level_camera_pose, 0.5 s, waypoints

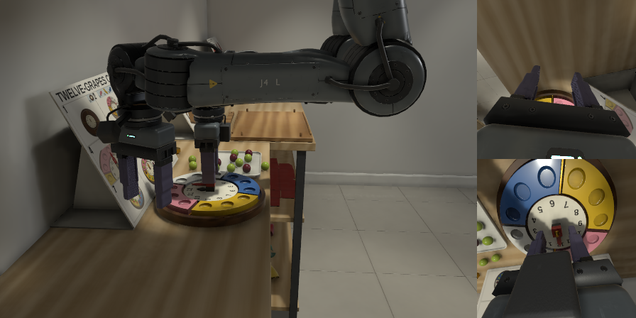R -63 332 855, 1 100 0, -7 0 -100, 44. L -152 280 625, 0 100 0, -88 -1 47, 59. Base. Camera 403, 0 33 94, 100 0 0
R484583464501600500493500400044 L462570406500600500412499547059 B500500500

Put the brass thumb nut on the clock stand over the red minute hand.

R478567481500600500469500405044
